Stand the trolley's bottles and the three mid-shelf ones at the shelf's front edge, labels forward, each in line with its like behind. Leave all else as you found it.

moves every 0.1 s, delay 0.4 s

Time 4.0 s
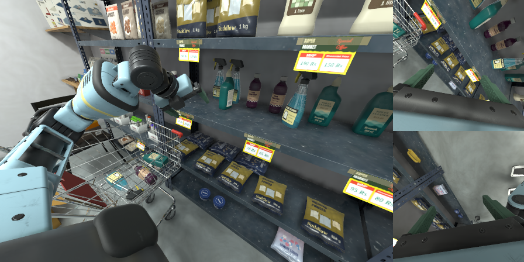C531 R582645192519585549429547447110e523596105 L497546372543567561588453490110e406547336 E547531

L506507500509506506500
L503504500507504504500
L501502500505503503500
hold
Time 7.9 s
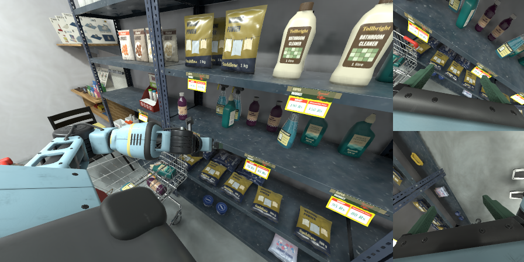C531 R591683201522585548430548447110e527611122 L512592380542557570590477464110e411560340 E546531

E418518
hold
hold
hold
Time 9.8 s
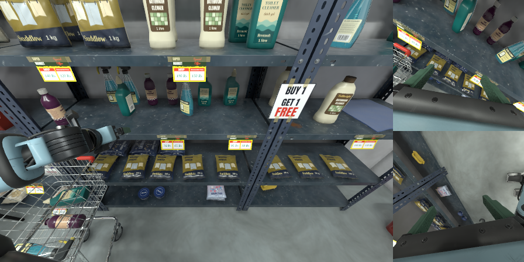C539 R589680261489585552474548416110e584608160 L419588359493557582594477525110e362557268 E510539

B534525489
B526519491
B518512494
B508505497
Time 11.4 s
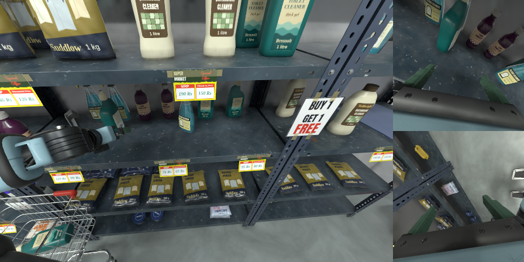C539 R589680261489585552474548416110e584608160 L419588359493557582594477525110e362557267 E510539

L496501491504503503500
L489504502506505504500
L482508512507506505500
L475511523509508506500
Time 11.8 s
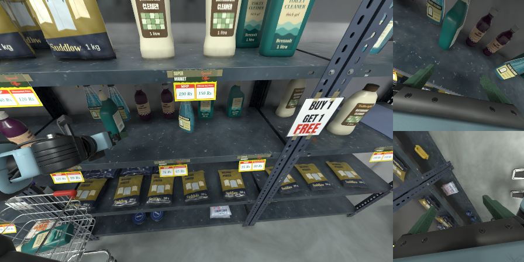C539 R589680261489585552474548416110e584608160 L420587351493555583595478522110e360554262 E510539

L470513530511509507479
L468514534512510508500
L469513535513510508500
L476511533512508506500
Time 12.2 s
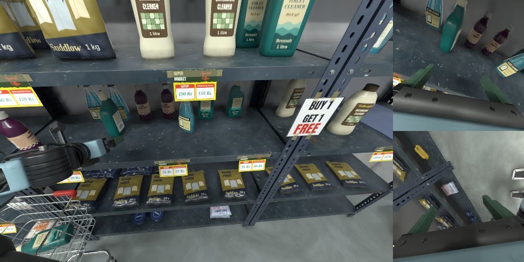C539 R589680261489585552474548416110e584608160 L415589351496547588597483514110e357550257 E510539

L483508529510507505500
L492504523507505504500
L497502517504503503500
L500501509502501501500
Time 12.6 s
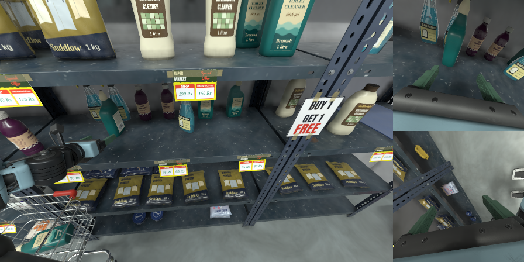C539 R589680261489585552474548416110e584608160 L402594365504531595600493498089e357550255 E510539

hold
hold
hold
L500498508500499500500
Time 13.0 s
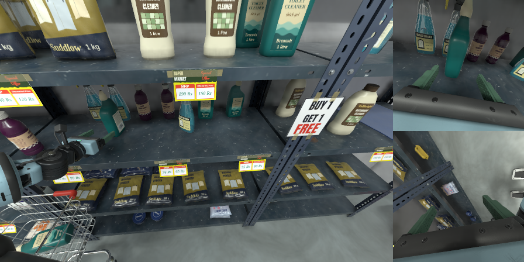C539 R589680261489585552474548416110e584608160 L398597375511522597599500489089e359556259 E510539

L499497517500498500500
L499496526500497500500
L499495531500497500500e511510521
L501497533e514510524
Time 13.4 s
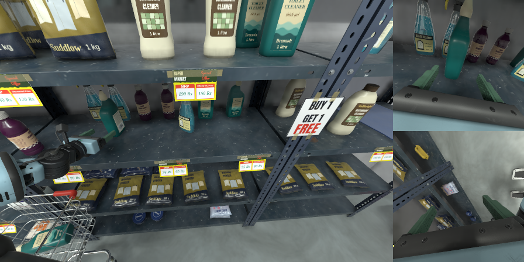C539 R589680261489585552474548416110e584608160 L398597376510521597599500489089e359557259 E510539

L502499533e515511524
L502501531e515510521
L502502527e515508520
L501499522e512504515
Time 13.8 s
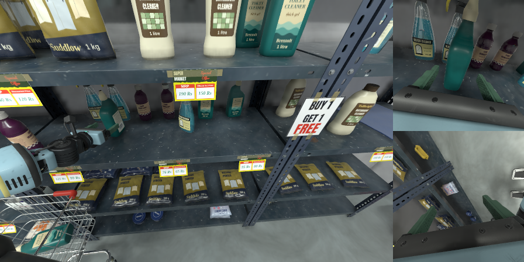C539 R589680261489585552474548416110e584608160 L397595388507521598600500493089e362561266 E510539

L501501515e509503511
L501501507e505502506
L500499502e501500502
hold
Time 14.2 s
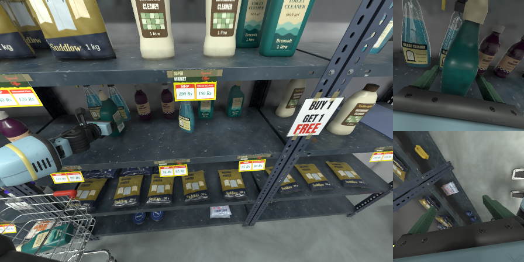C539 R589680261489585552474548416110e584608160 L398595400507521598600500493089e369565275 E510539

L500500500501500500460
L500499500501500500460
L500501500500500500460
L499500500500500500467
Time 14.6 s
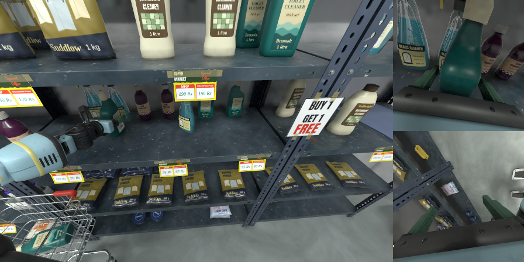C539 R589680261489585552474548416110e584608160 L399596403507521597600500493089e372566278 E510539

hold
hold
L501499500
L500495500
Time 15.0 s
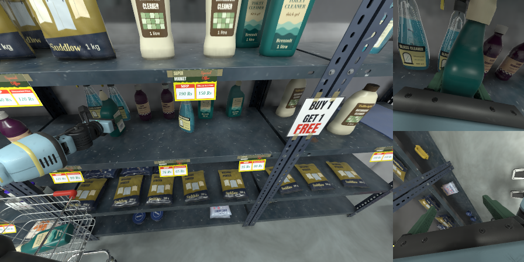C539 R589680261489585552474548416110e584608160 L398595403507521598600500493055e372566278 E510539

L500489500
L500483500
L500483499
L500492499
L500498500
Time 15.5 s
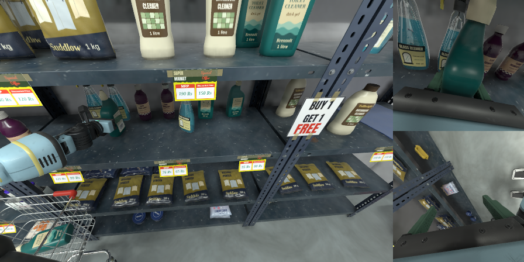C539 R589680260489585552474548416110e584608160 L399595403507521597600500493055e372566278 E510539

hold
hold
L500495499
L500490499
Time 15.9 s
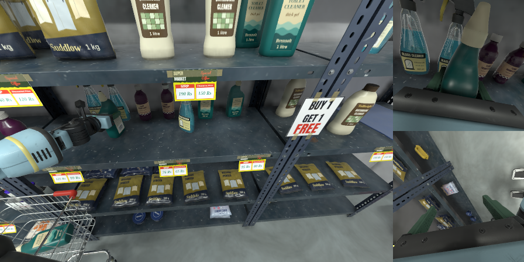C539 R589680261489585552474548416110e584608160 L398589403507521598600500493055e370563278 E510539

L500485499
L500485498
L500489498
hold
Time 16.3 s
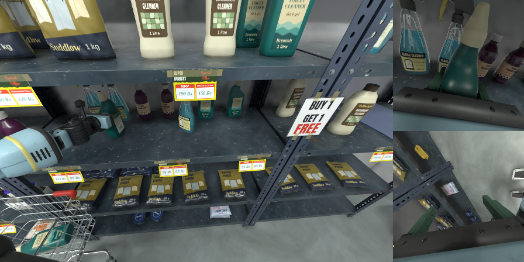C539 R589680261489585552474548416110e584608160 L398589403507521598600500493055e370562278 E510539

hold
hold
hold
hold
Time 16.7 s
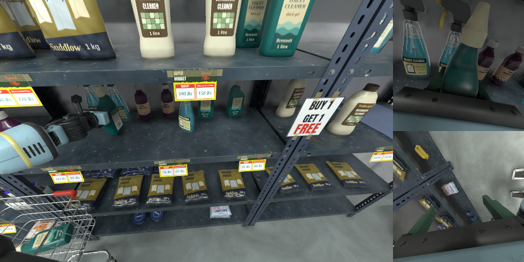C539 R589680261489585552474548416110e584608160 L398584402507521598600500493055e369559277 E510539

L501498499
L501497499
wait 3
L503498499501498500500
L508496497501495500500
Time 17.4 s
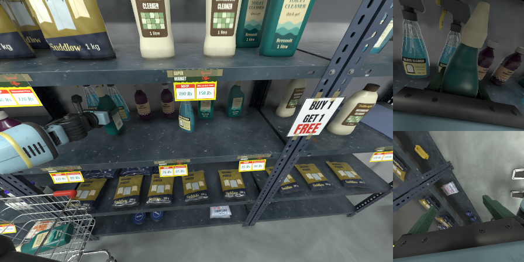C539 R589680261489585552474548416110e584608160 L399584402507521598600500493055e369559277 E510539

L519495494502494500500
L528494492504495501500e506505506
L539497489504495501500e509508509
L546496488504495501500e513511513
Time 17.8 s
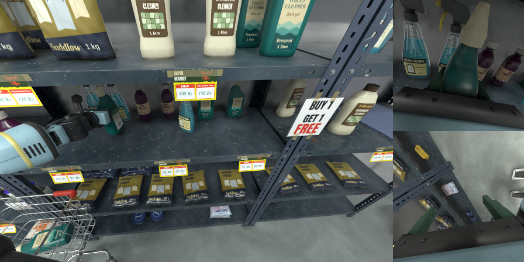C539 R589680261489585552474548416110e584608160 L400584402504520598600500495055e369559277 E510539

L550498487503496501500e518514517
L551496488503496501500e522514519
L551497488502495500500e527514522
L552498488501494500500e531515524
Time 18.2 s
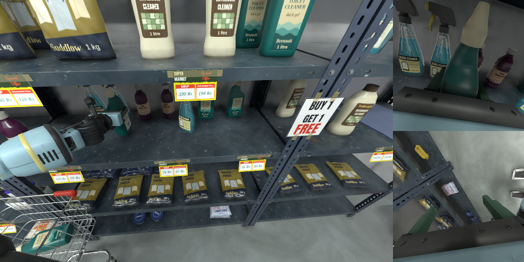C539 R589680261489585552474548416110e584608160 L413582398496515599600501504055e372562280 E510539

L553498488500494500500e536515525
L552498488500494500500e540514524
L552497489500493500500e545512523
L552499489499493500500e549512522
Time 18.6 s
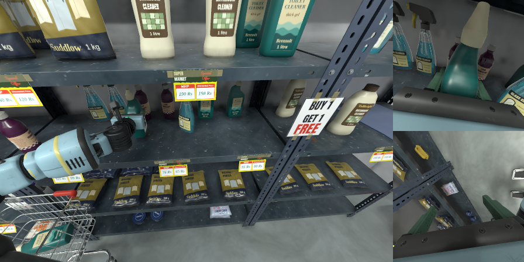C539 R589680261489585552474548416110e584608160 L435582393489512599599502511055e381568288 E510539

L552499489499493500500e552510520
L552500489499493500500e555508517
L552500490499492499500e559506514
L552501491499492499500e561504510
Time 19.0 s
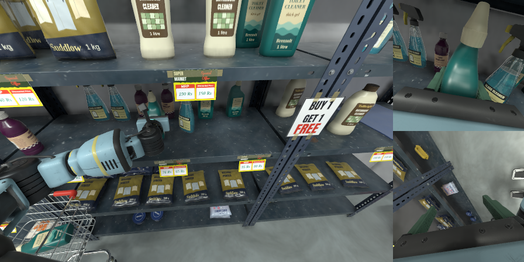C539 R589680261489585552474548416110e584608160 L457581388479513597598502521055e398574298 E510539

L552502491499493499500e562501506
L550501492499493499500e561498501
L546503493498493499500e559497497
L542504494498494498500e554495494
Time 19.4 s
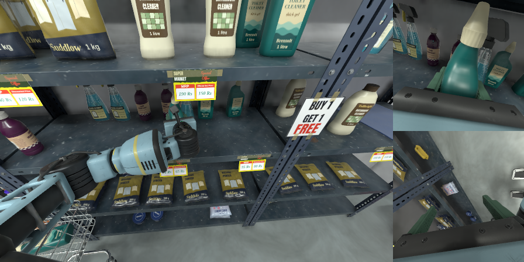C539 R589680261489585552474548416110e584608160 L479582384467515593595502533055e421578305 E510539

L537505495499495498500e547495492
L531507495499496498500e541495490
L524510496498497499500e533497490
L518510498498498499500e526497491
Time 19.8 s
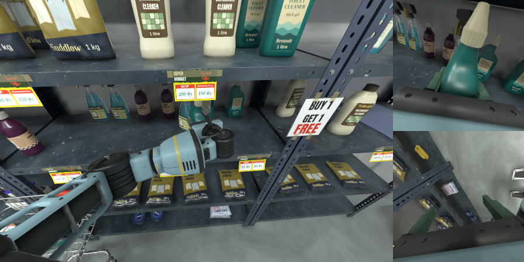C539 R589680261489585552474548416110e584608160 L500584381457517589590502543055e448578306 E510539

L511511499499499499500
L505508499
L502505499
L500503499
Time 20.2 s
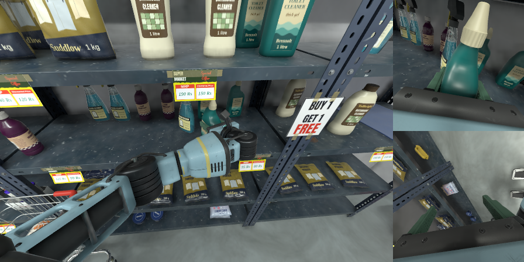C539 R589680261489585552474548416110e584608160 L512587379453520586588501548055e466576302 E510539

hold
hold
L501501500
L501501500499500500524
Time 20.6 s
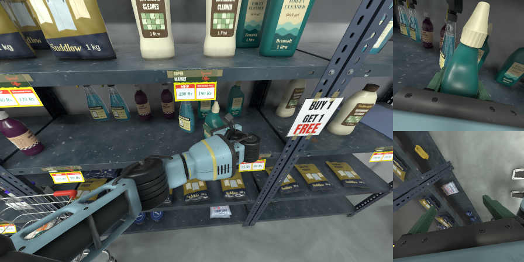C539 R589680261489585552474548416110e584608160 L514590379452520586587500549055e471576300 E510539

L502500500
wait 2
L500500499
L503500494
L506500487
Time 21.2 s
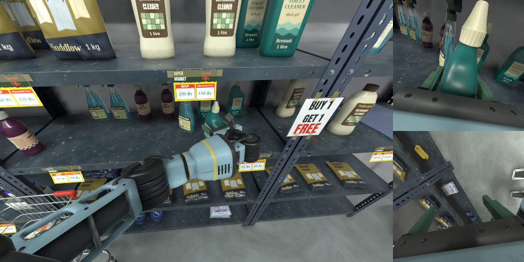C539 R589680261489585552474548416110e584608160 L515590379452521585587500549076e471576300 E510539

L510500481500503500500
L512501478500505500500
L510501481500508500500
L507501486499511500500
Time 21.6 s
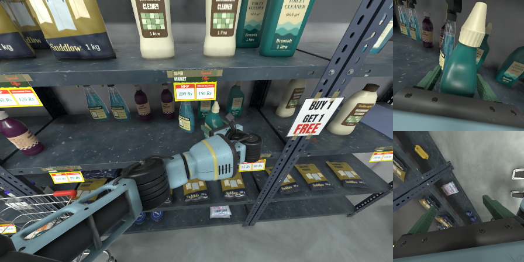C539 R589680261489585552474548416110e584608160 L515590378452521585587500549079e471576299 E510539

L505502490499514500500e474507507
L504503493499516500500
L502503495499518500500
L501502495499519500500
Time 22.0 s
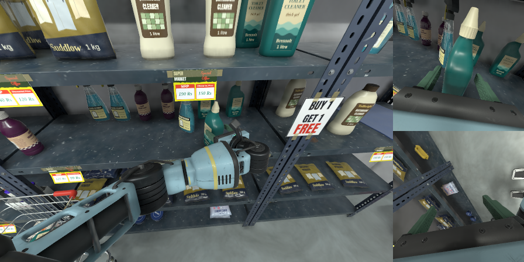C539 R589680261489585552474548416110e584608160 L520590370459521589591500542079e469579299 E510539

L499502496499518500500
L499501497499518500500e464500505
L498501497499519500500
L496501497500519500500
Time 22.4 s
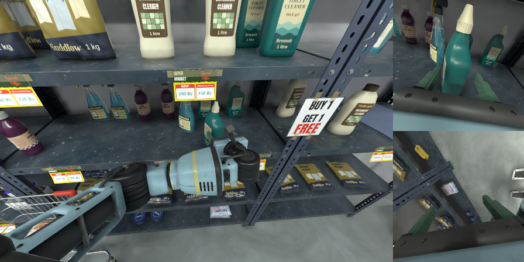C539 R589680261489585552474548416110e584608160 L522591366481523595598501520079e456583302 E510539

L493503496499518500500
L490503497499518500500e458493501
L487503498500518500500e455490499
L484503498500519500500e454489496
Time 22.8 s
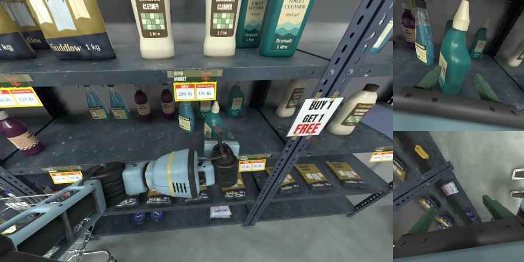C539 R589680261489585552474548416110e584608160 L521592365508524597600501492079e441584304 E510539

L481503499500519500500e453488493
L478504500500519500500e454486491
L477504501501519500500e456485489
L476504502501519500500e460484488
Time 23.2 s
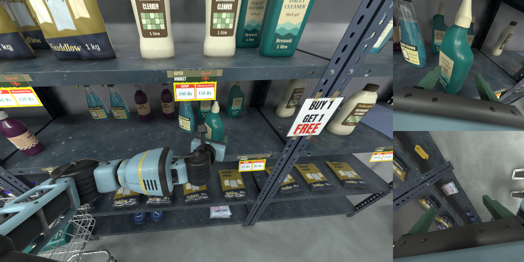C539 R589680261489585552474548416110e584608160 L517593364533525591594501466079e423581304 E510539

L477504504500518499500e467483489
L479503506500518499531
L482503507501519499500
L485502508501519499500
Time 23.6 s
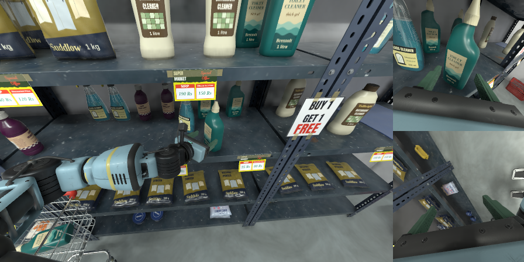C539 R589680261489585552474548416110e584608160 L508594363557525578581502441079e403575300 E510539

L488502507500519498500
L491501506500519498500
L495501505500518498500
L500500503500518498500
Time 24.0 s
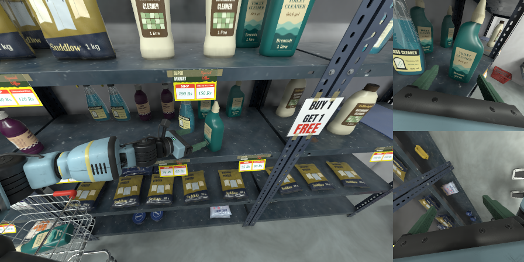C539 R589680261489585552474548416110e584608160 L499596366576524560562502421098e391568296 E510539

L504501501499516499500
L507501500499513500500
L507500500500509500500
L506500500500506500500
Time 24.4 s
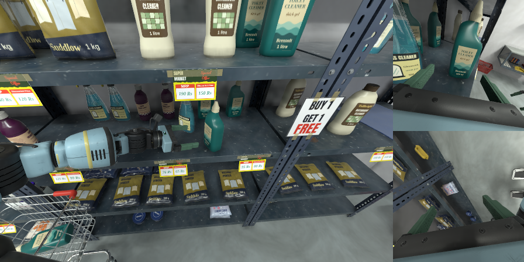C539 R589680261489585552474548416110e584608160 L495597369590521537538501407110e391562299 E510539

L504500500500503500500
L502500500
hold
hold
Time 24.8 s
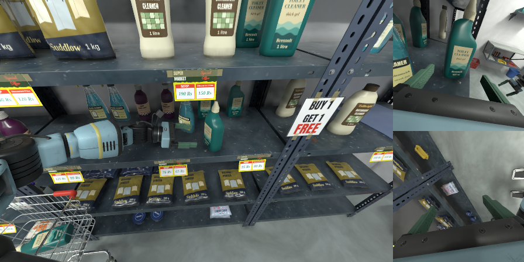C539 R589680261489585552474548416110e584608160 L497597369596521519519500402110e398561303 E510539

hold
hold
L499501501
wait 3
L507500501500502500500
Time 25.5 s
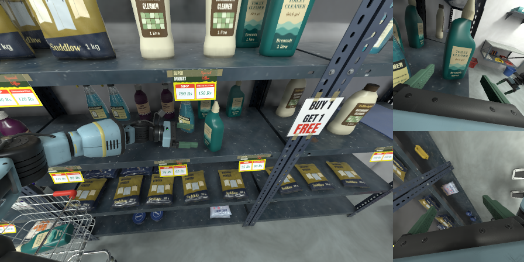C539 R589680261489585552474548416110e584608160 L498597369596521516516500401110e400561304 E510539

L513501504500504500500
L518501508500506500500
L521500511500508500500
L523499509500507500500
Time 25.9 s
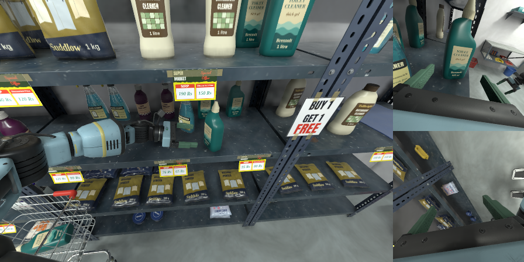C539 R589680261489585552474548416110e584608160 L498597370596521516516500401110e400561304 E510539

L524500506500505500500
L526501503
L527501502
L526501501
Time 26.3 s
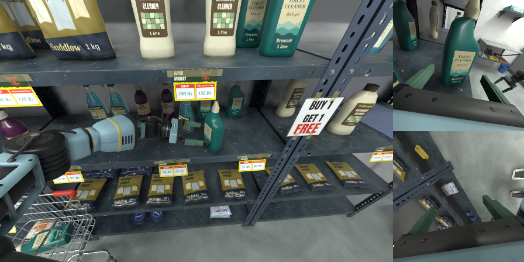C539 R589680261489585552474548416110e584608160 L507597373598521506506500400110e410562308 E510539

L523501501
L518501501
L513500501
L506500500
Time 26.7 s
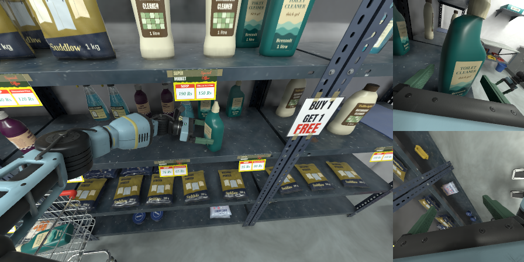C539 R589680261489585552474548416110e584608160 L518597374598521503503500400110e423563311 E510539

hold
hold
L500500500500500500460
L500500500500500500460
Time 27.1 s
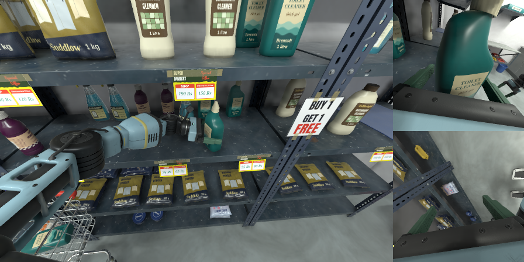C539 R589680261489585552474548416110e584608160 L525598374598521503503500400110e430564312 E510539

L500500500500500500461
hold
hold
hold
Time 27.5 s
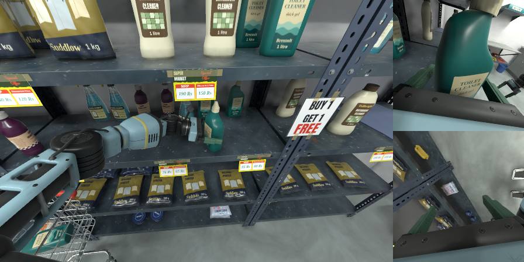C539 R589680261489585552474548416110e584608160 L525598374598521503503500400100e430564312 E510539

L500499501
L500494501
L500489500
L500483500
L500484499
L500489499
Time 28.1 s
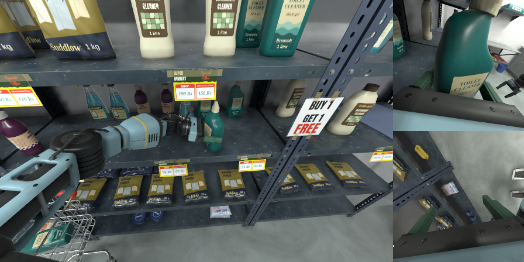C539 R589680261489585552474548416110e584608160 L525598374598521503503500400087e430564312 E510539

hold
hold
hold
L500498501500498500500
